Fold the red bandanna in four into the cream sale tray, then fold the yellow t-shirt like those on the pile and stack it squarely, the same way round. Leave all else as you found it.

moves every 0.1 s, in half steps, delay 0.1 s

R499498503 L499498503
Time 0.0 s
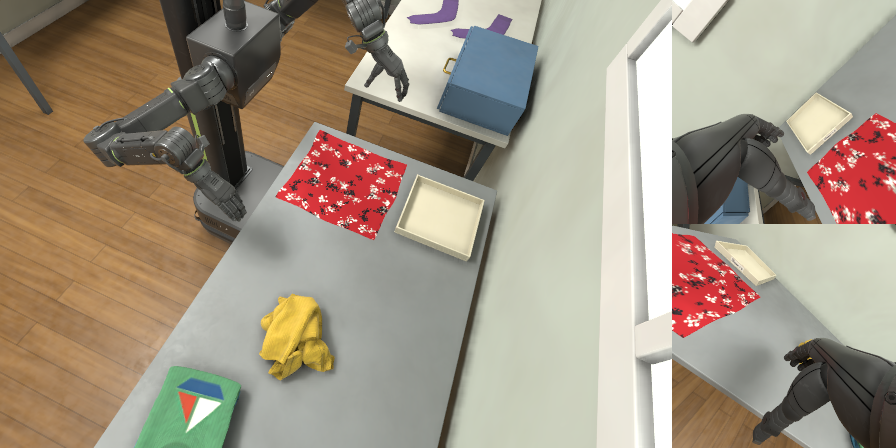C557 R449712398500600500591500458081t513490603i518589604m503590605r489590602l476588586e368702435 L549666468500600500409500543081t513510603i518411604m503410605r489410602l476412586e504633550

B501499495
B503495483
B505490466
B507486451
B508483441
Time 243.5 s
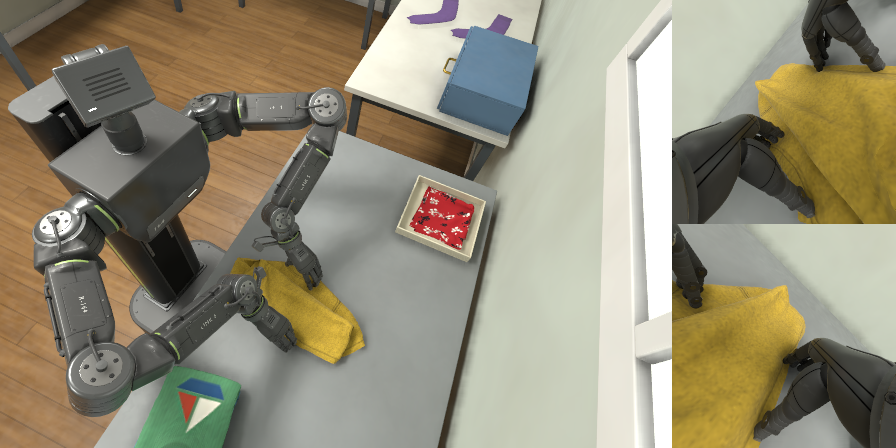C557 R487746326497600501588503453081t512492604i517584606m503588605r490588602l477587586e421674283 L499746366499600501426499567081t513509604i518412605m503412605r489411602l477414587e510664441

R495502493i501505498 L530502537e498516555
R494502492 L530502539e496518561
R493502490 L530502539e494524562
R493502488i499501500 L530502539
R493502488 L532502538m499502501
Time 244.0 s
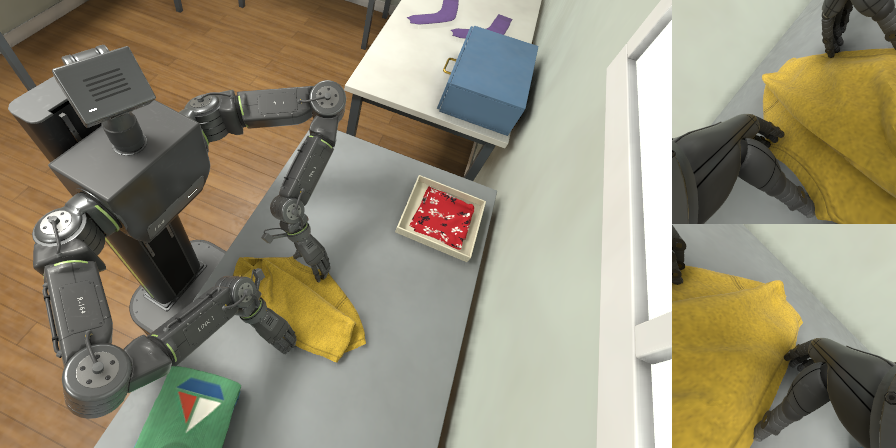C557 R486746325498600501588503453081t512492604i519589604m504588605r490588602l477587586e419675282 L505746373499600500426499567081t513509604i518412605m504411605r489411602l477414587e510668453

R492502486i499499500 L531502536
R491500484i499498501 L531502536e489514549
R489500485 L532502538m498502501e487518550
R488502483i500498501 L532502538e486516548
R488502483 L532502538
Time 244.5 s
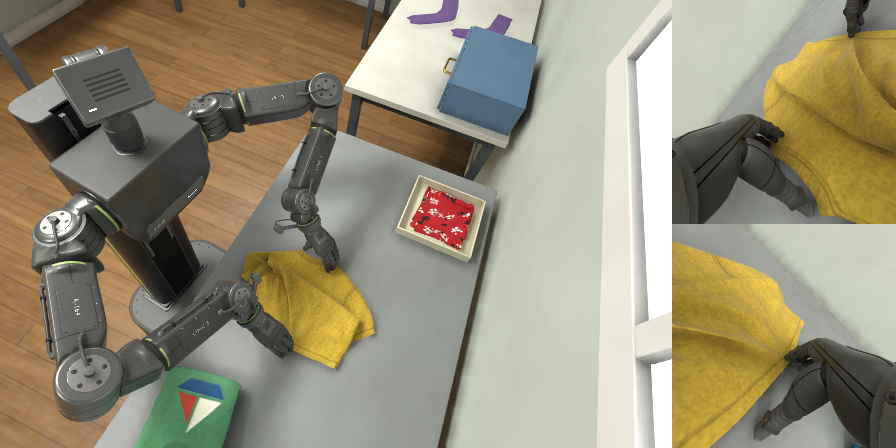C557 R485746322497600501588503453081t512492604i518589604m504588605r490588602l477587586e416675281 L511746380499600500426499567081t513509604i518412605m504412605r489411602l477414587e508670464

R487502481m499499500 L534502537
R487502481i500498500 L533502536
R487500481i499498500 L532504534m499502501
R489500485 L522504525e490508522
Le494510516
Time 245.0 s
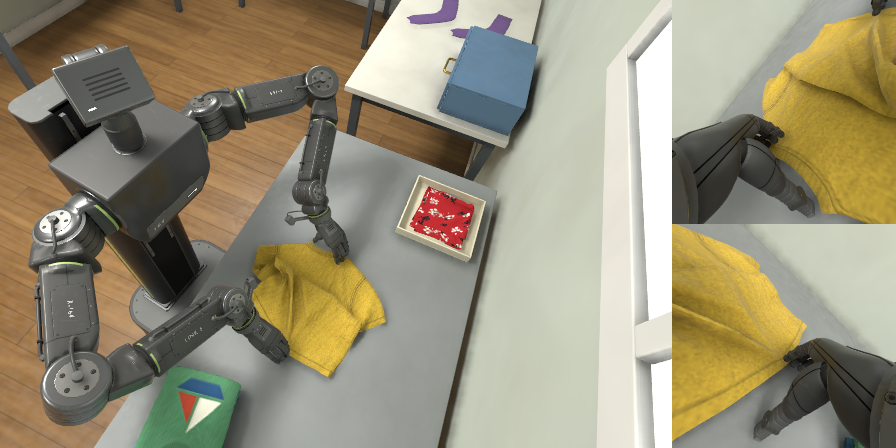C557 R483746319498600501588503453081t512492604i518587605m503588605r490588602l477587586e413674279 L518746387499600500426499567081t513509604i518412605m503412605r489411602l477414587e505672472

hold
Ri500499500
Ri500498501 Lm498503500
Ri500496501
Ri500495502
Ri500494501 L499502503
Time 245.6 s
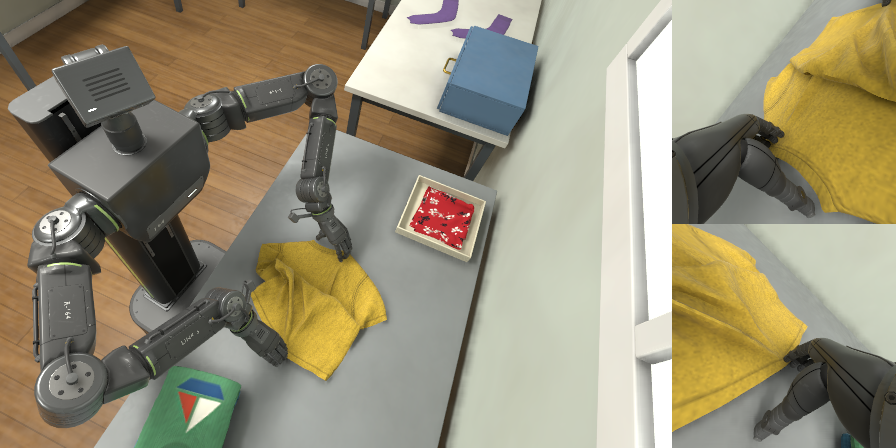C557 R482746318497600501588503453081t512492604i518585605m503587605r490588602l477587586e411674278 L520746388499600500426500567081t513509604i518412605m503412605r489411602l477414587e504673474

Ri500494501
Ri499494501 L502502504m499502501
R497502497i499495501 L510502513
R493502494i499495501m501501500 L519502522
R491502491i500495501 L524502529m500502501
R491502489i500495501 L527502532
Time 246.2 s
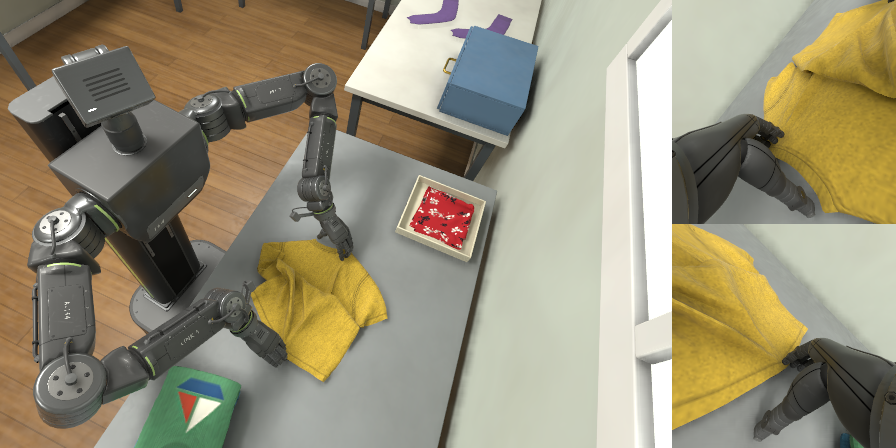C557 R482746317498600501588503453080t512492604i517581606m503587605r490588602l477587586e411674278 L521746390499600500426499567081t513509604i518412605m503413605r489411602l477414587e503673476

R491502489i500495501 L527502532e486512524
R491502489 L528504534e484514529
R489504490i499496501 L528504534
R489504490 L528504534m499501500
R491504489 L528504534
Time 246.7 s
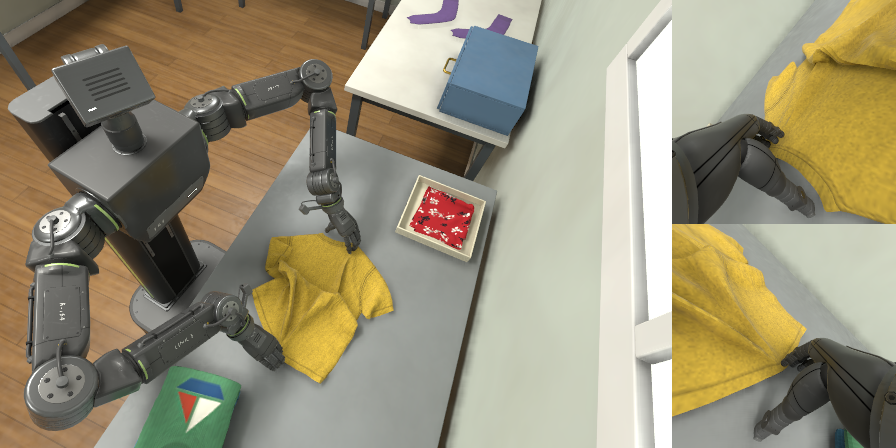C557 R480746315498600501588503453079t512492604i518578607m504588605r490588602l477587586e408674277 L527746396499600500426499567081t513509604i518412605m504413605r489411602l477414587e500675482

R491504489e489494496 L527504532
Ri499498500 L519502522
Ri499499500 Lm498500501
Ri499500500
Ri499500500
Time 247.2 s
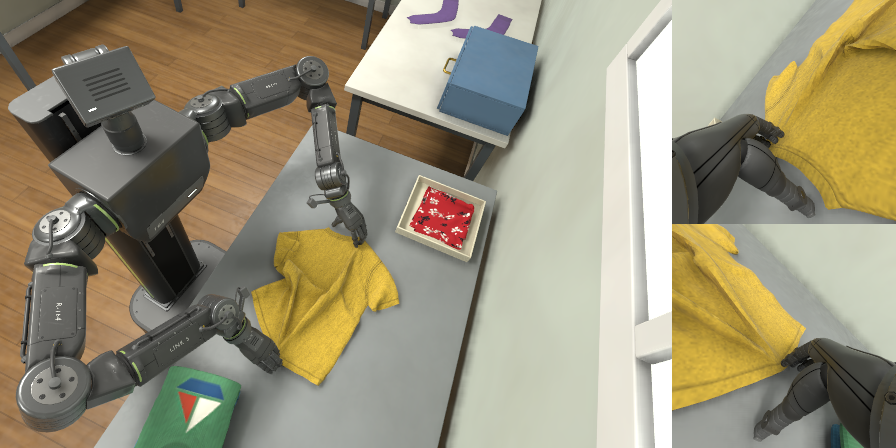C557 R479746314498600501588502453079t512492604i518578607m504588605r490588602l477587586e406674276 L532746401499600500426499567081t513509604i518412605m504413605r489411602l477414587e498675485

Ri499501500
hold
Ri499501499
Ri499502499
Lm499501500
hold
R498492501t500503501i500501500r500496500l500498501 L499494498t500497501i500504501m500504500r500504500l500502501
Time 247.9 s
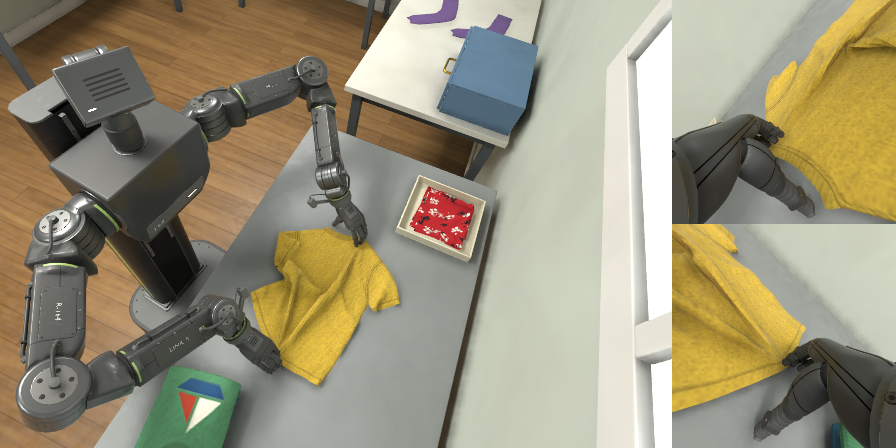C557 R479746313498600501588503453080t512492604i517580606m504588605r490588602l477587586e406674276 L532746401499600500426499567081t513509604i518412605m503412605r489411602l477414587e498675486

R500470504500502500500t500507502i501500500m500498500r500492500l500494503 L496472495t500495501i500505501m500501500r500508500l500505503
R501448508499504498500t500503500i501501499r500498500l500501500 L494448492t500498500i500503500m500502500r500501500l500499500
R502434510498506496500t500504500i501498499m500493500r500495500l500498501 L493432490t500495500i500505500m500505500r500503500l500502501
R499430513498510495500t500507499i500493499m500488500r500492500l500495502 L488428488t499492500i500509500m500510500r500507500l500506503e498472501
R501432517498516496500t500510500i500495500m500488500r500488500e519460513 L484432488500498500500t499489500i500510500m500512500r500511500l500510504
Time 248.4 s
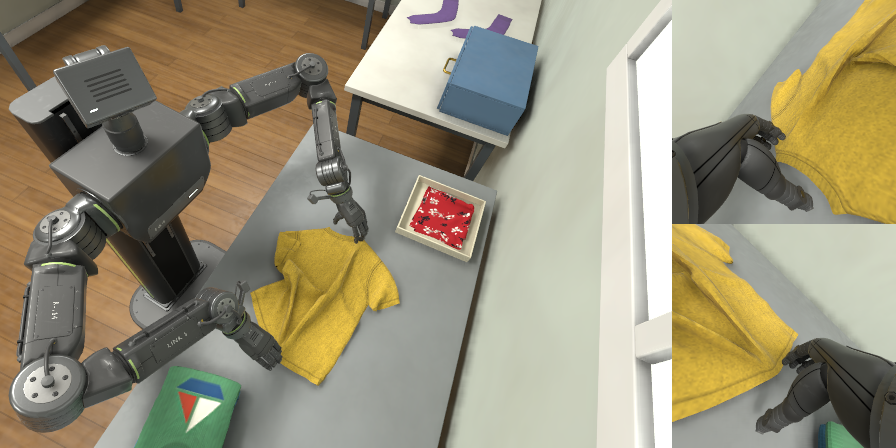C557 R479738314499600501587501451071t513497605i518580605m504584605r490582602l477584588e405671277 L531738400499600501426499567073t513503605i518419605m503417605r489417603l477417588e497673486

R501436526499522498500t500511500i500492500m500488500r500487500l500494503e534448522 L474436485499496498500t500489500m500512500r500511500l500511503
R498442536500528500500t500511500i500494500m500489500r500495500l500492502e544434531 L460442485499494498500t500495500i500504500m500505500r500505500l500504501
R496452537498526501500t500503500m500495500r500495500l500491501e545440533 L459452487499494498500t500496500i500505500m500505500r500504500l500504500
R496470526498518501500t500503500i500495500m500496500r500497500e532460523 L471470493t500499500i500502500m500501500r500504500
R497486512i500498500m499500500l500496500 L485484496t500494500i500503500m500502500
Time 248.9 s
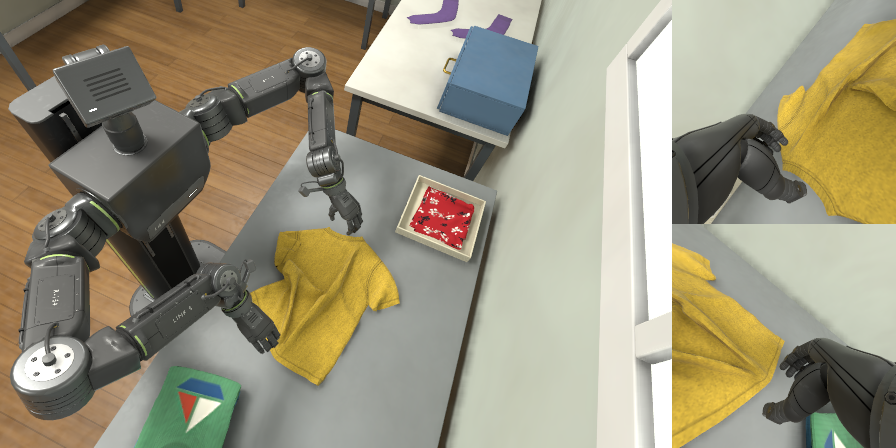C557 R479726320500600500578500437046t513510605i518570605m504568605r490568602l477571592e411660280 L525726397500600500424500565050t513492605i518430605m503430605r489429603l477428592e497669486

Rt500506499i500497500m500498500 Lt500498500m500502500
Rt500502500i500498500 Lt500496500i500503500
Rt500504500i500496500m500498500 Lt500501500i500501500m500501500
Rt500499500i500499500m500499500
Lt500501500
hold
L496500500
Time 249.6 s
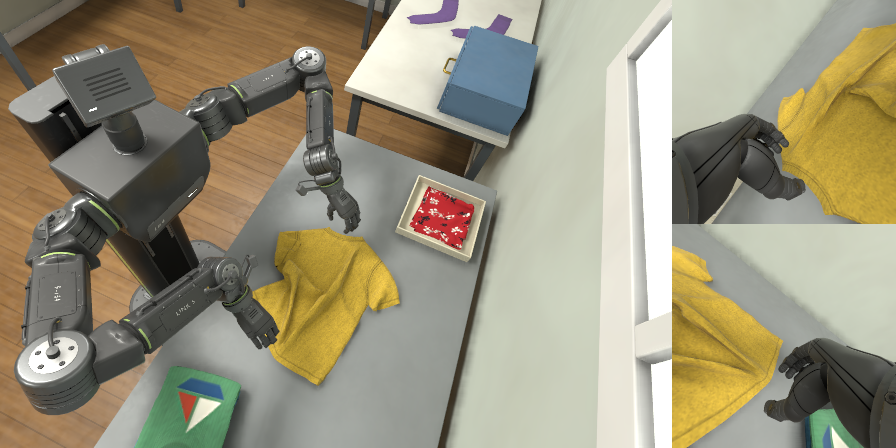C557 R479725321500600500576500436040t513513604i518566605m504565605r490566602l477568592e413658282 L524725397500600500423500564045t513489605i518432605m503432605r489432603l477430592e497669486

hold
hold
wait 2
B492500499
B477500497
B462501496
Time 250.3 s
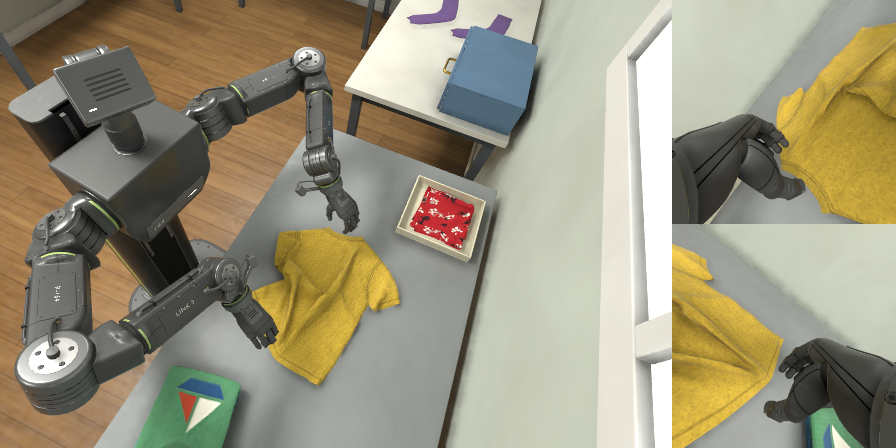C557 R478726322499600500576501435040t513513604i518566605m504565605r490566602l477568592e412658282 L523726397499600500424499565045t513489605i518432605m503432605r489432603l477430592e496669487

B455501495
R493494503499500498500 L493494503 B457501495
B468501496
R508506494 B485500498
hold
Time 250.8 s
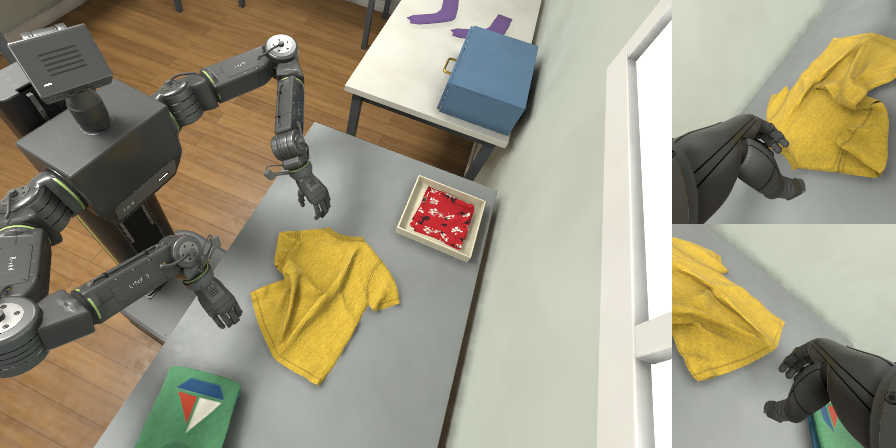C557 R457724332500600499575499434040t513513604i518566605m504565605r490566602l477568592e392658293 L503724407500600500425500566045t513489605i518432605m503432605r489432603l477430592e479669495

L507504495
hold
hold
hold
hold
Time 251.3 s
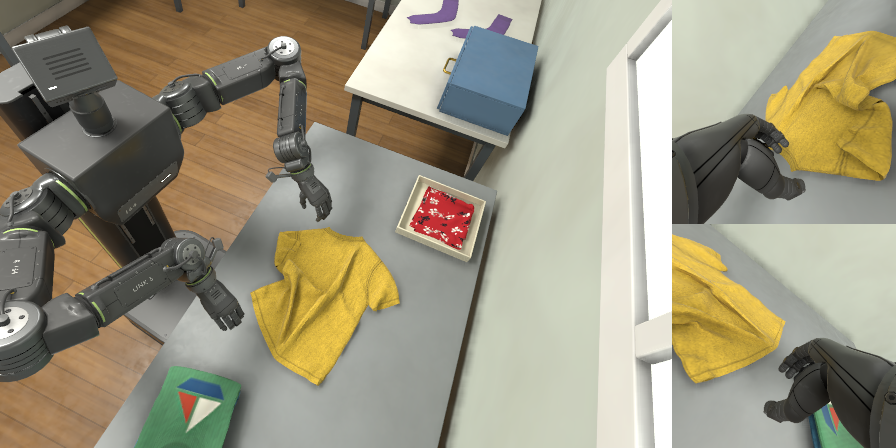C557 R458725331500600500575500434040t513513604i518566605m504565605r490566602l477568592e391658293 L505725406500600500425500566045t513489605i518432605m503432605r489432603l477430592e479669496

hold
R514512516500504500500e533486520 L484512483499490498500t500501500i500499500m500499500r500499500l500499500
R527524532499508498500e562472542 L466522467499480498500t500502500i500498500m500498500r500498500
R537532545499512498500e587466562 L454530455498472496500l500499500
R543536549499514498500e591464573 L451534449498470496500t500502500i500498500m500498500r500498500l500498500
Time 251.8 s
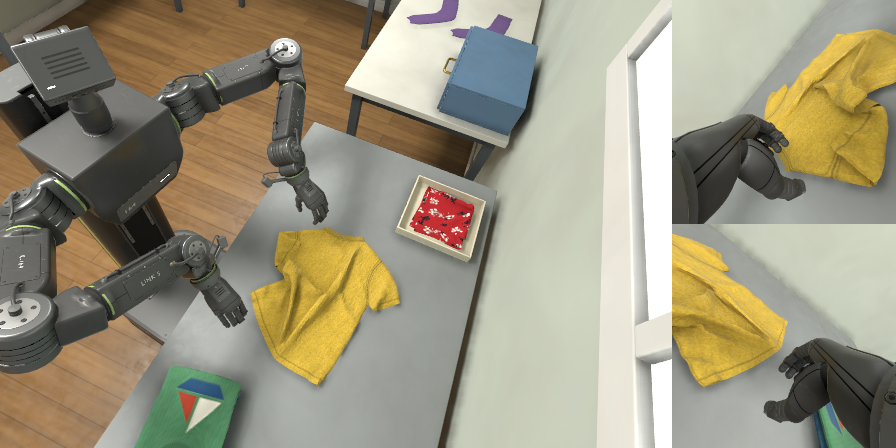C557 R461728334500600500573500432040t513513604i518566605m504565605r490566602l477568592e396656296 L501727403500600500421500561047t512490605i518431605m503431605r489431603l477429592e480668493

R543538549499514498500e591468582 L449536448498468496500
R543538549498514496500e584478581 L447536449498468496500t500502500i500498500m500498500r500498500l500498500
R543536549498512496500e576492578 L447534449497468497500e537496390
R540534546499512498500e567510567 L450532450497470497500e530484384
R528524534499508498500 L464522463499478498500e519482409
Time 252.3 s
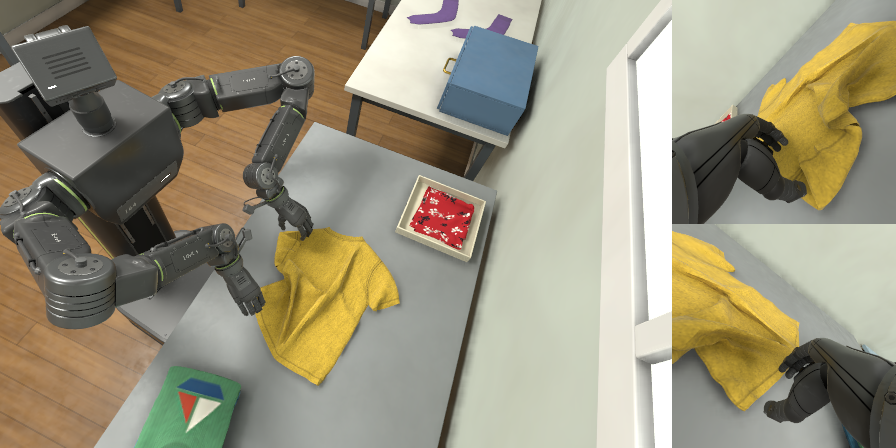C557 R470735343501600499567498426040t513513604i518566605m504565605r490566602l477568592e414650311 L493734393503600499410503543051t512492605i518429605m503429605r489428603l477426592e489668474

Le509488450
hold
L496500500
hold
hold
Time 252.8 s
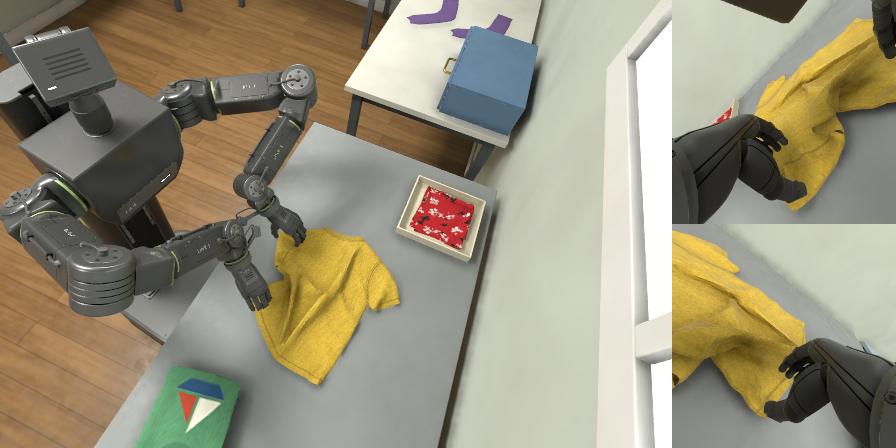C557 R474738347502600498564498424040t513513604i518566605m504565605r490566602l477568592e419652317 L488737389503600499406503534052t512493605i518428605m503428605r489428603l477426592e491666463

hold
hold
R497500499
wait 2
R494516501 L492514501e502496490
R491530504 L486530504e504498483
R491536504 L487536506e504502483
R495530502 L493532503e504506483
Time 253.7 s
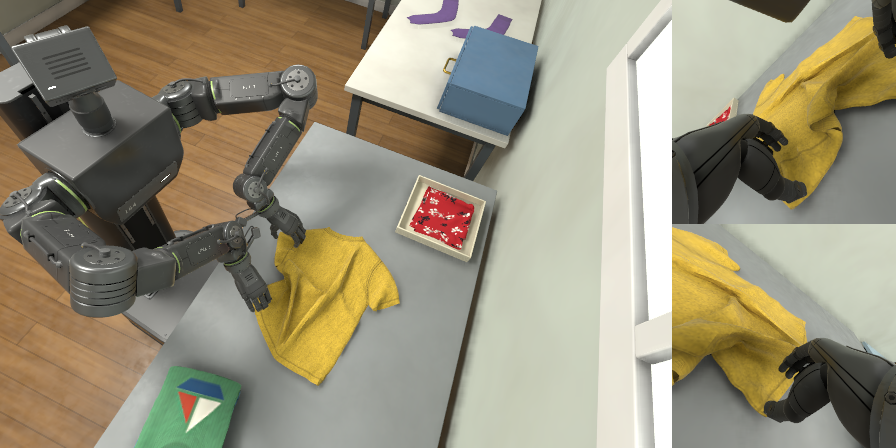C557 R473740347502600498564498424040t513513604i518566605m504565605r490566602l477568592e420653317 L488739389503600499406503534052t512493605i518428605m503428605r489428603l477426592e491666462

R496524502 L496524502
R496520502 L496520502
R498518501 L497516499
R498514501 L497512499
hold
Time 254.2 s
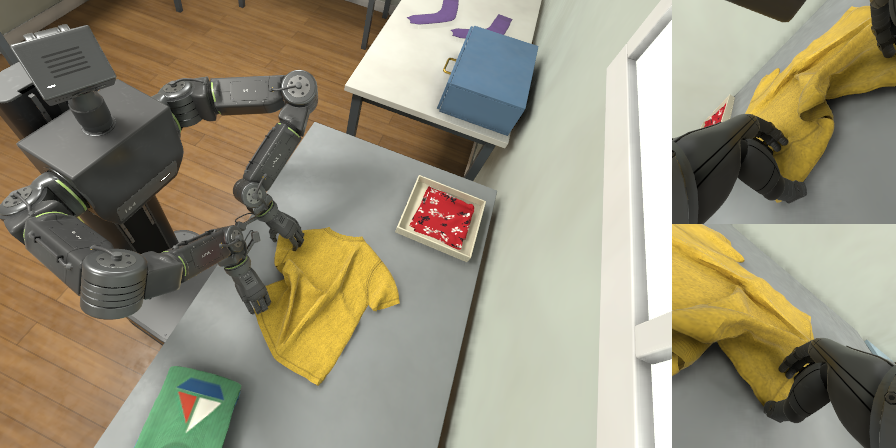C557 R473746348502600498564498424040t513513604i518566605m504565605r490566602l477568592e422657317 L487745390503600499406503534052t512493605i518428605m503428605r489428603l477426592e492668459

L498504501
hold
Rt500502500i500498500m500499500r500498500l500498500 Lt500498500i500502500m500503500r500502500l500502500
Rt500506500i500497500r500494500l500494500 Lt500496500m500501500r500506500l500506500
Rt501512499i500494500m500497500 Lt500499500i500502500m500502500r500502500l500502500
Rt501516497i500492499m500496499 Lt500496500i500503500r500505500l500504500
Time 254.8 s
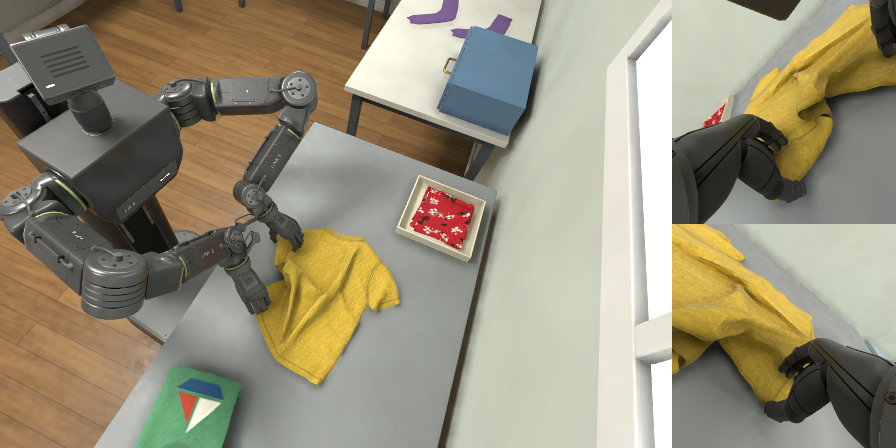C557 R473746348502600498564497424039t512513604i518565605m503565605r490564602l477566592e422657317 L487746390504600499406504534050t512491605i518429605m503429605r489430603l477429592e492668459

Rm500495499r500497500l500497500 Lt501491499i500506500m500504500l500503500
Rt500505499m500496500r500496500l500496500 Lt501487499i500508500m500505500
Rt500499501r500496500l500496500 Lt501487498i500509499m500506500r500503500l500503500
Rt500496502i500500501m500500501r500499500l500499500 Lt500492499i500508500m500506500r500505500l500505500
Rt500493502i500501501r500502500l500502500 Lt500497500r500505500l500505500
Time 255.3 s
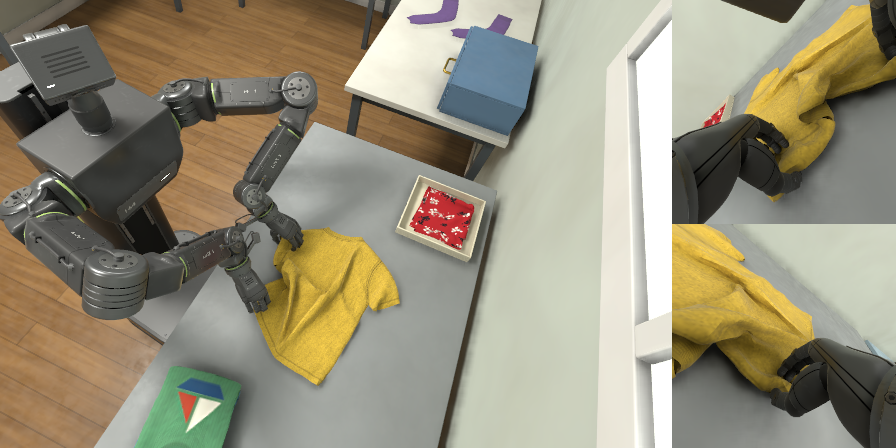C557 R473746348502600498564497424019t513527602i518558604m504560604r490558602l476559592e422657317 L487746389504600499406504534033t513479604i518434605m503433605r489435603l477433592e492668459

Rt500492501i500502501m500501501r500504500l500504500 Lt500502500i500502500r500502500l500502500
Lt499507501i500499500m500500501r500498500l500498500
Rt499495501i500503501 Lt499510501i500497500m500498501r500495500l500495500
Rt499496501
Rm500501501 Li500497500
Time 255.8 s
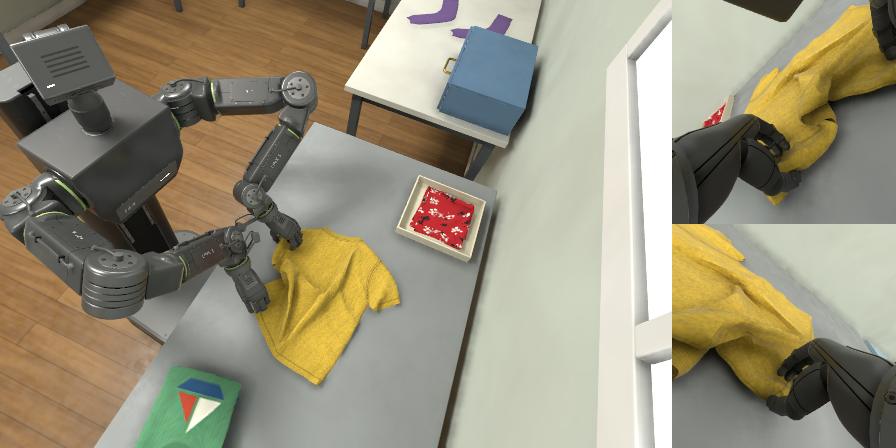C557 R473746348502600498564497424028t513519604i518559605m503560605r490561602l476562592e422657317 L487746390504600499406504534033t513482604i518437605m503436605r489437603l477435592e492668459

R497504499t500499500i500501500m500499501r500499500l500499500 Lt500499500i500499500m500501500r500501500l500501500
Rt499500500i501500500 Lt500499500i500500501l500502500
Rt500501500i500499500m500498500 Lt501495500i500501500r500506500l500504500
Ri500500501 Lt501491499i500504500m500502500l500506500
Rt500503500i500498500m500497500r500498500l501498500 Lt501487498i500506499m500503500r500505500
Rt500506499i500497499m500498500r500493500l501493500 Lt501486497i500508499m500505499r500503500l500504500
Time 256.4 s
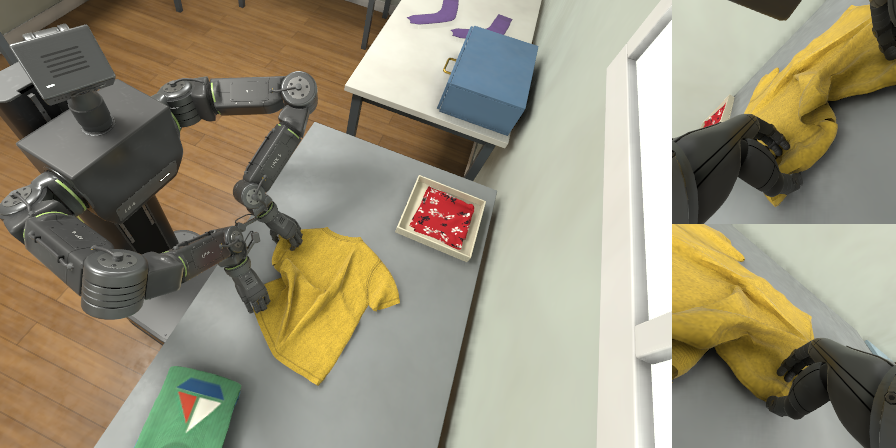C557 R473746348502600498564497424028t513519605i518559606m504559605r490560602l476562592e422657317 L487746390504600499406504534032t513482604i518437605m503436605r489439603l477437592e492668459

Rt501511497i500494498m500497499 Li500507499r500503500l500503500
Rt501513496i500493498m500496499l500495500 Lt500497500m500504500r500504500l500504500
Rt501511497r500498500 Lt499502501i500502500l500504500
Ri500495499r500499500l500499500 Lt499504501r500503500
Rt500504499m500499500r500498500l500498500 Lt500501500i500502500m500502500r500503500l500503500
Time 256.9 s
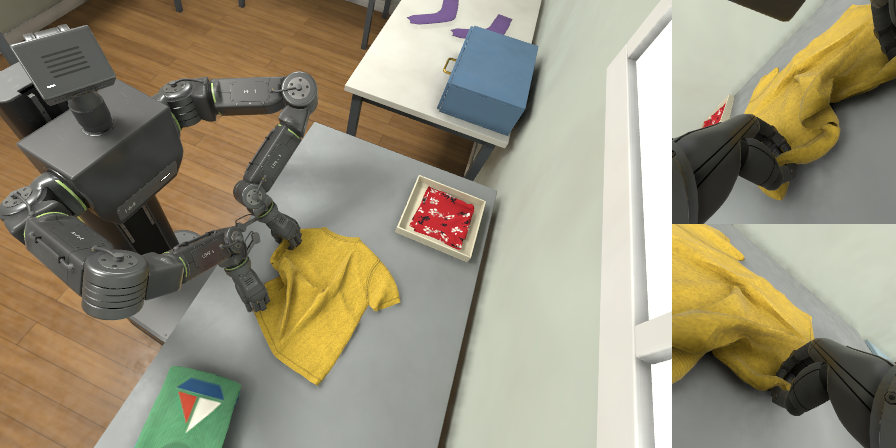C557 R473746347502600498564497424009t514532601i518552604m504555604r490553602l477555592e422657317 L487746389504600499406504534015t514470603i518444604m503442604r489445603l477443592e492668459

Rt500503499i499496499m500498500 Lt500497499i500504499m500502500
Rt500503500i499497500r500498500l500498500 Lt500495499m500502500
Rm500498500 Lt501492498i500505499m500503500
Rt500503500i500497500r500498500l500498500 Li500505499r500501500l500501500
Rt500504499i500496499m500498500r500498500l500498500 Lt500494498m500503499r500502500
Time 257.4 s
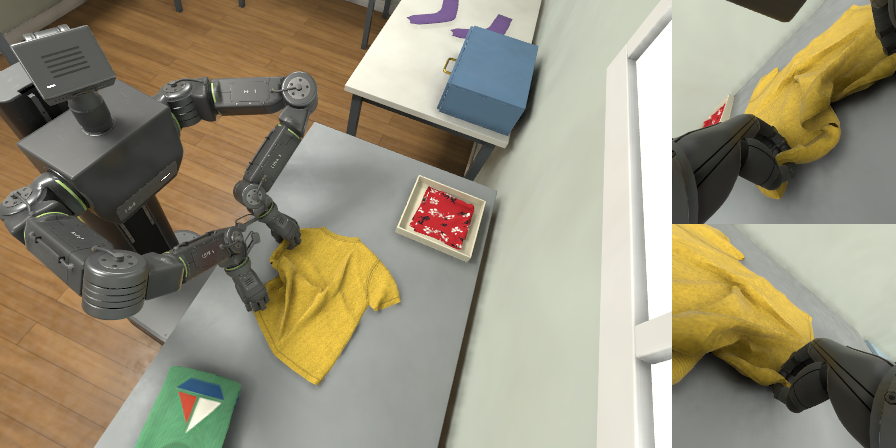C557 R473746348502600498564497424004t514535601i517550604m504552604r490551602l477552592e422657317 L487746390504600499406504534009t513468602i518447604m503445604r489447603l477446592e492668459

Rt500505498m500497500r500497500l500498500 Li500504500m500503500l500502500
Ri500495499l500498500 Lr500502500
Lt500496499i500504499
Rm500498500 Lt500495499i500505499m500503500r500502500l500502500
Rm500498500r500499500l500499500
Rt500506499i500495499l500499500 Lt501494498
Rt500506498m500498499 Li499505498m500503499r500502499l500502500
Rm500497500r500499500l500499500 Lt501493497i499506498
Rt500507497i500494498r500498500l500498500
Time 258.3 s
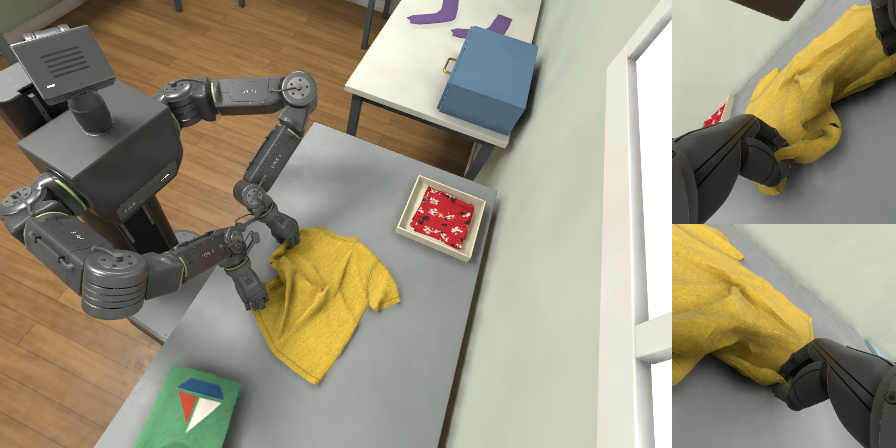C557 R473746348502600498564497424002t514535602i517549605m503550604r490547602l477548592e422657317 L487746390504600499406504534004t514465602i517450604m503448604r489451602l477450592e492668459

Lt500493498
Rm500497499
hold
Lm501503499r500501500
Lt501493497
Rt500508497i500493498 Ll500501500
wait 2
R497494499r500499500 L500492500
R497486497 L501484502
R498476495 L503476503
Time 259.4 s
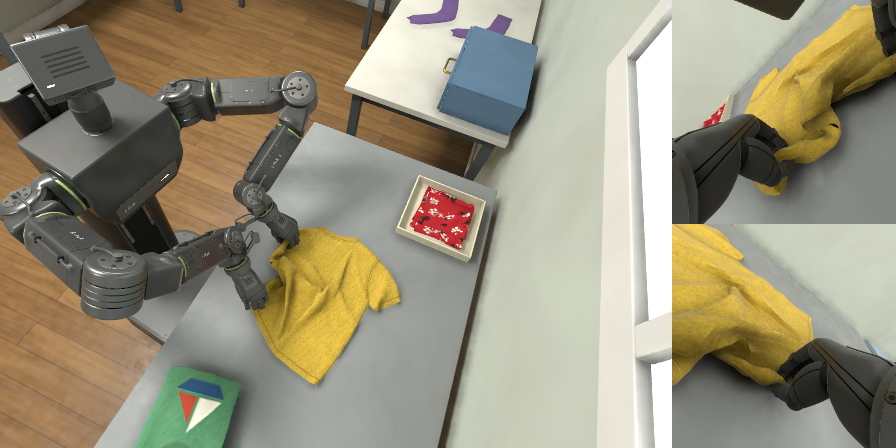C557 R472746347502600498564497424001t514535602i518548605m503549604r490545602l477546592e422657317 L487745390503600499406503534003t513465602i517450604m504449604r489453602l477452592e492668459

R498470495i499493498m500497499l500499500 L503470503
R498470495 L503468501
R498472495t500509497 L503470501
R498480495r500499500
hold
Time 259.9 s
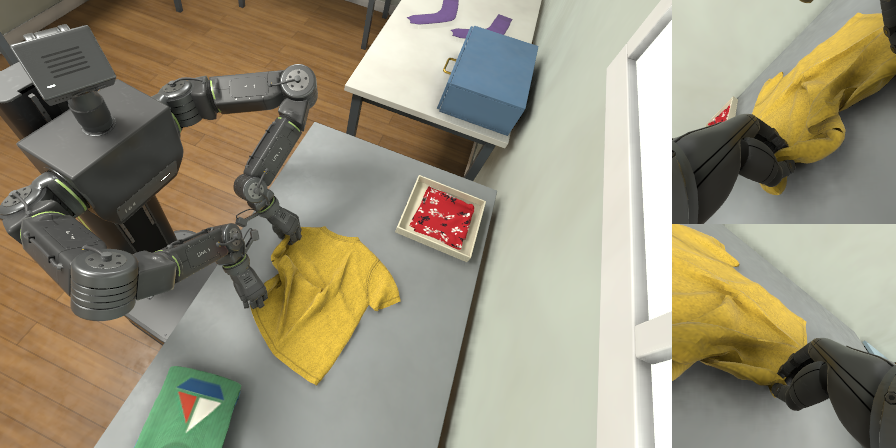C557 R472741346502600498564498424001t514535603i518548605m503548604r490545602l476546592e420654316 L488740390503600499406503534003t513465602i517450604m504449604r489453602l477452592e491665462

L498496501
Ri500492497m500497499
Rt500510496l500499500
hold
R492494497500498500500 L500494504500502500500
R485486491500494500500 L502488510e495490519
R476480486500492500500e473478483 L505484515500504500500e494486527
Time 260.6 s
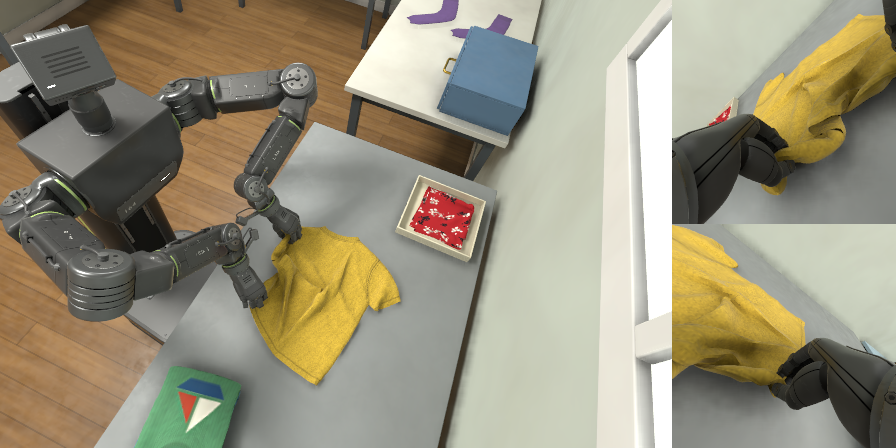C557 R472740346502600498564498424001t514535603i518548605m503548605r490544602l476545592e419653315 L488739390503600499406503534003t513465602i517450604m504449604r489453602l477452592e491665463

R471476484500490500500 L504482520500506500500e490488533
R467478484500488500500 L505482522500506500500e491490539
R465480485500486500500 L506484524500506500500e490494537
R466484487500486500500 L506486524500506500500e489496535
R465488489500486500500 L505488522500508500500
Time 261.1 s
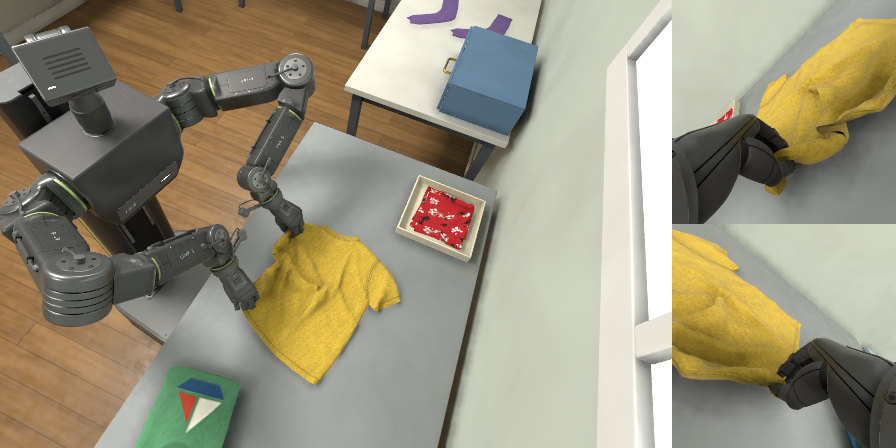C557 R467736343502600498570497429001t514535603i518548605m503548605r490544602l476545592e412648311 L490736394503600499407503538003t514465602i517450604m504449604r489453602l477452592e489662469

R465492489500486500500m501497499 L505490522499508498500
R463494490500486500500 L503492523499508498500
R462496493500486500500 L502494523500508500500
R460496494500486500500r500499500 L502494525500508500500
R459496496500486500500 L502496525500510500500
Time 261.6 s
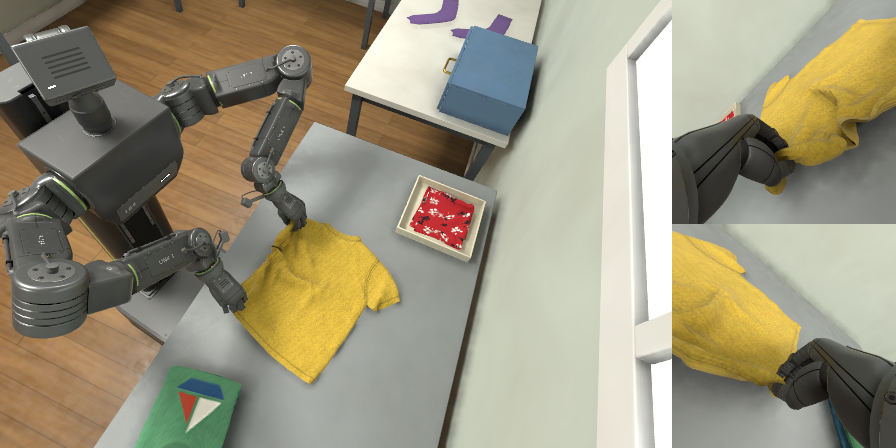C557 R460734341502600499577497436001t515535603i518548605m504548605r490544602l476545592e405646306 L491734399503600499410504543003t514465602i517450604m504449604r489453602l477452592e487662478

R457498497500486500500 L500496524500510500500
R464498498501488502500 L498498521500508500500
R476500500
hold
hold
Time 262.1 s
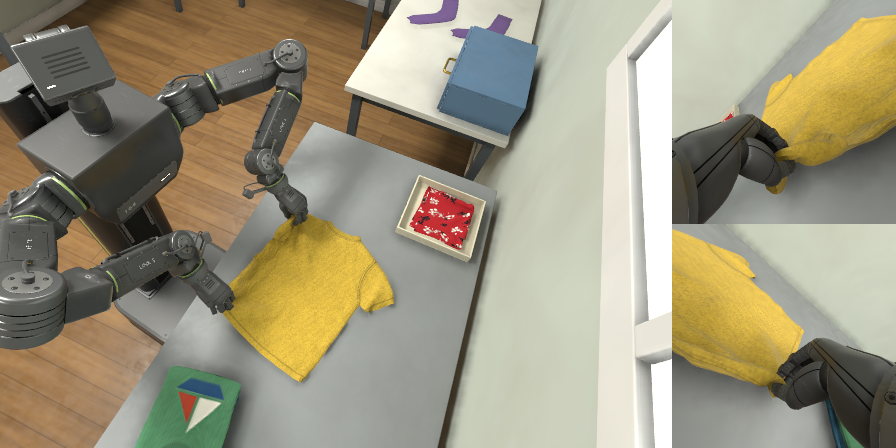C557 R453733340502600499582498443001t515535603i518548605m504548605r490543602l476545592e399646302 L491734403503600498413503548003t514465602i517450604m504449604r489453602l477452592e484664485

hold
L498498501
hold
R498498501499500498500
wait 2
R499500498501500502500 L500498500
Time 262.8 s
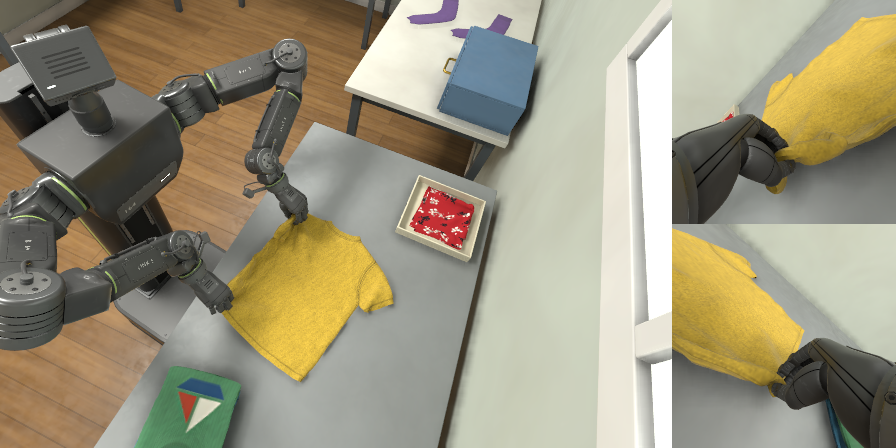C557 R452734340502600499583498444001t515535603i518548605m504548605r490543602l476545592e399646302 L491734403503600498413503548003t514465602i517450604m504449604r489453602l477452592e484664486

R502502495505500507500 L507500495505502507500
R508504492508500514500 L513500490510506513500e506504489
R511504491512500517500e488518483 L518502486513508519500e506498484
R513506490513500519500e485532476 L520502485512508523500
R514506487513500520500e486540473 L520502485512506523500
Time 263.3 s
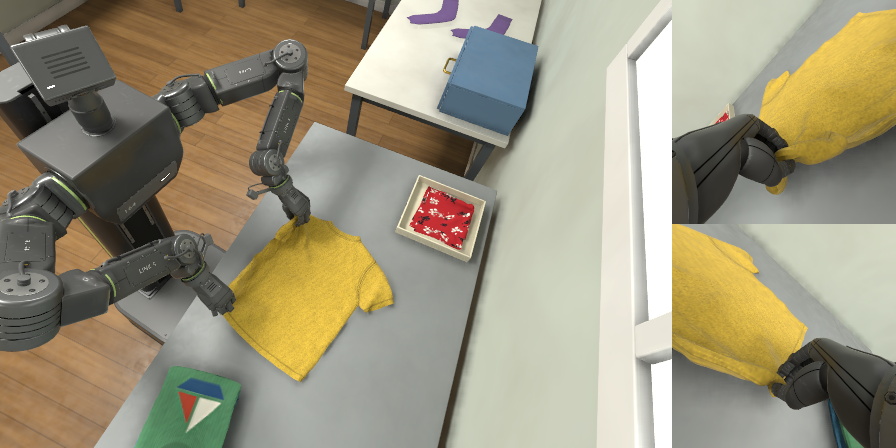C557 R453734340496600503583505444001t515535603i518548605m504548605r490543602l476545592e398647301 L493734402497600503414496550003t514465602i517450604m504449604r489453602l477452592e484664484

R511508486513500520500 L520502485512506523500
R512508488516500521500 L520502485514506522500
R513508490516500521500 L520504487514506522500
R515508489516502521500 L520504487514506522500
R515508489515502520500 L520506487513504520500
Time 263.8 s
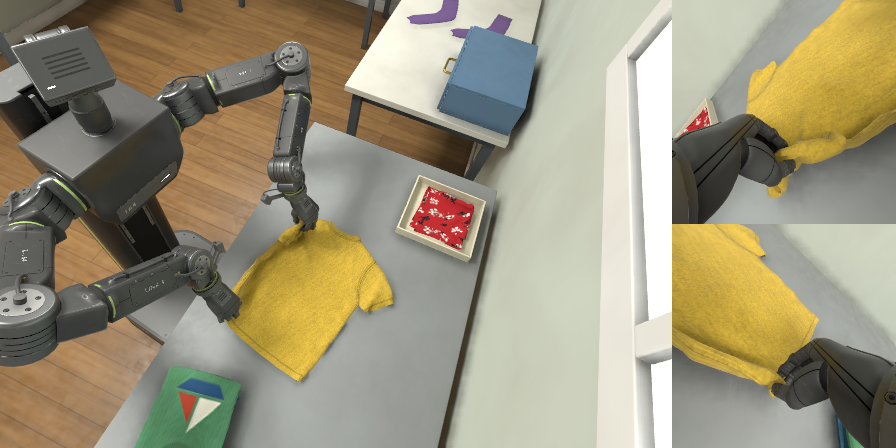C557 R456736337481597513580523445001t515535603i518548605m504548605r490543602l476545592e397652298 L497735399481597513418477553003t514465602i517450604m504449604r489453602l477452592e486661478

R514508487515502520500 L520508485513504520500
R512510488514502522500 L518510486514504522500
R514512487514500522500 L519510487513502520500
R515512489513500520500 L519510487513502520500
R513512490513500519500 L519512487513502519500
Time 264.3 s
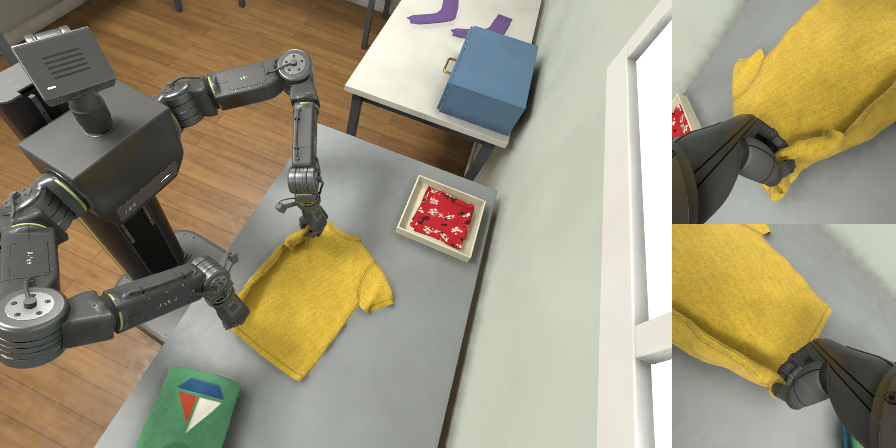C557 R458738335466591523575541448001t515535603i518548605m504548605r490543602l476545592e399655298 L501737397467591524425459552003t514465602i517450604m504449604r489453602l477452592e489661470

R513512490512500517500 L518514486513500519500
R513514490512500517500 L519516487512500517500
R511514491511500515500 L517516488511500515500
R507510495509500511500 L509512491507500510500
hold
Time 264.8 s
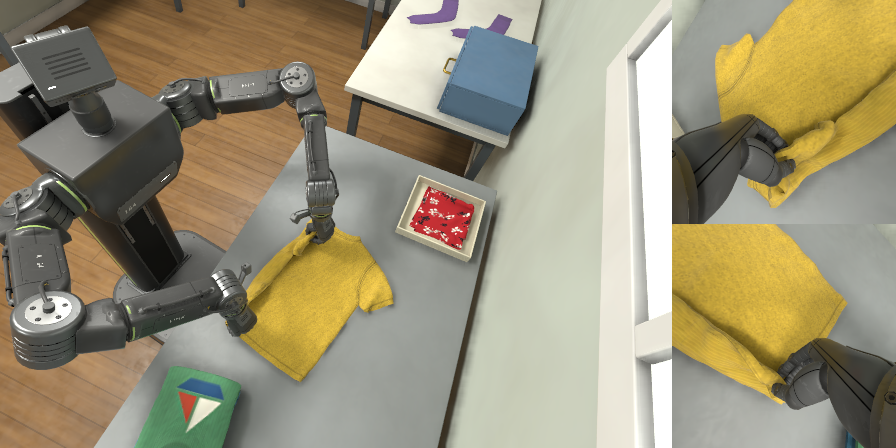C557 R461740333456584531569554452001t515535603i518548605m504548605r490543602l476545592e402660298 L505739394456584531431446548003t514465602i517450604m504450604r489453602l477452592e491664461

hold
hold
hold
hold
R499500498 L504498500
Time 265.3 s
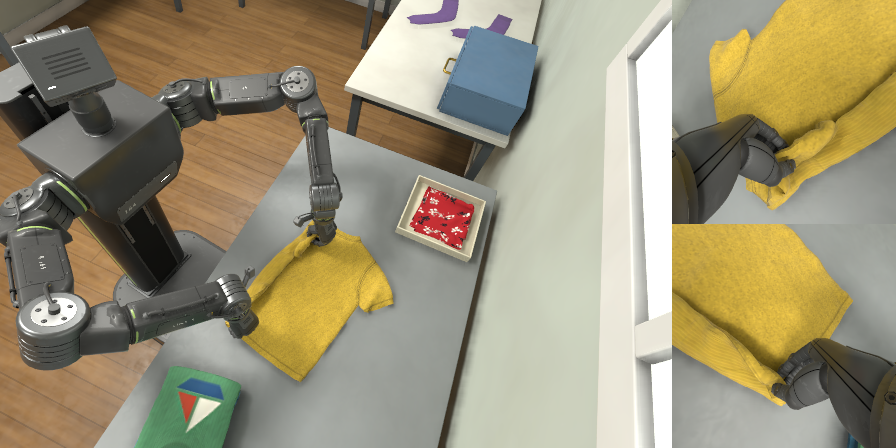C557 R462741333453582533567558453001t514535603i518548605m504548605r490543602l476545592e403661298 L505740394453582533433443547003t514465602i517450604m504450604r489453602l477452592e491665460

R500500496e503498503 L507498501
R500498496e504494505 L510498502
R500498496e503496503 L510498502e500498491
R498496496 L512496501
R498498495 L512496501
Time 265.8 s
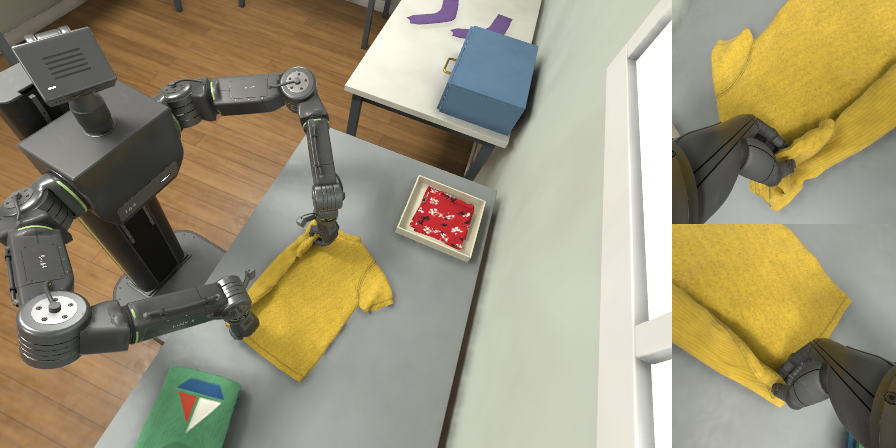C557 R462741332453582533567557453001t514535603i518548605m504548605r490543602l476545592e403661299 L507740394453582533433443547003t514465602i517450604m504450604r489453602l477452592e491665459

hold
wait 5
R499498503
hold
hold
hold
